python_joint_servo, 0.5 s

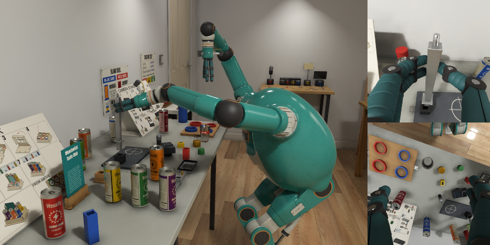R joints 20 144 64 96 -31 111 151, 323 -185 344, 0 0 -100, 0 100 0, 126, tips 0 -75 146, 12 74 147, -12 74 147. L joints 129 70 -77 99 -133 43 -28, 742 102 257, 89 -35 -30, -36 -93 1, 11, tips 0 20 144, 12 -8 146, -12 -8 146. Torso joints 286. Base. Camera 602 1391 523, -10 -96 -25, -99 10 0
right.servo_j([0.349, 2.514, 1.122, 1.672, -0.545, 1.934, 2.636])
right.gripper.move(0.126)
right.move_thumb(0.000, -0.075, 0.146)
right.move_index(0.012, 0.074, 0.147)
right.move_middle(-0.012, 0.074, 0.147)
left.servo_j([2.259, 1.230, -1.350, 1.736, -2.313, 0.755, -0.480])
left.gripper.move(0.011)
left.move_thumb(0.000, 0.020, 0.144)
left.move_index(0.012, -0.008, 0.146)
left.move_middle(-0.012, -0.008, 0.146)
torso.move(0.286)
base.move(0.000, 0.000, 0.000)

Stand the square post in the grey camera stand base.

right.servo_j([0.349, 2.514, 1.122, 1.673, -0.545, 1.934, 2.636])
left.servo_j([2.275, 1.163, -1.335, 1.773, -2.365, 0.846, -0.396])
left.gripper.move(0.000)
left.move_thumb(0.000, -0.017, 0.123)
left.move_index(0.012, 0.021, 0.128)
left.move_middle(-0.012, 0.022, 0.129)
